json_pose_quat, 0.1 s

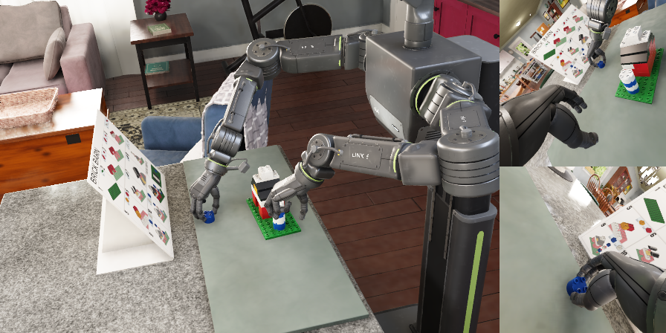R 608 -47 33, 0 0 -100, 89 46 0, 25, tips 13 22 104, 20 59 105, 5 59 105, -8 34 54, -18 33 49. L 442 190 150, 0 0 -100, -88 48 0, 44, tips 13 -11 104, 20 -68 105, 6 -68 105, -8 -33 55, -18 -33 50. Base. Camera 670 1156 853, -13 -86 -50, -97 21 -9
{"right": {"position": [0.608, -0.047, 0.033], "rotation": [0.001, -0.519, -0.855, -0.001], "gripper": 0.025, "thumb": [0.013, 0.022, 0.104], "index": [0.020, 0.059, 0.105], "middle": [0.005, 0.059, 0.105], "ring": [-0.008, 0.034, 0.054], "little": [-0.018, 0.033, 0.049]}, "left": {"position": [0.442, 0.190, 0.150], "rotation": [0.001, 0.512, -0.859, 0.000], "gripper": 0.044, "thumb": [0.013, -0.011, 0.104], "index": [0.020, -0.068, 0.105], "middle": [0.006, -0.068, 0.105], "ring": [-0.008, -0.033, 0.055], "little": [-0.018, -0.033, 0.050]}, "base": [0.000, 0.000, 0.000]}

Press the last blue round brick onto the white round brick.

{"right": {"position": [0.608, -0.047, 0.046], "gripper": 0.010, "thumb": [0.015, 0.048, 0.095], "index": [0.018, 0.044, 0.101], "middle": [0.004, 0.045, 0.100], "ring": [-0.008, 0.034, 0.052], "little": [-0.017, 0.033, 0.047]}, "left": {"ring": [-0.008, -0.034, 0.055]}}
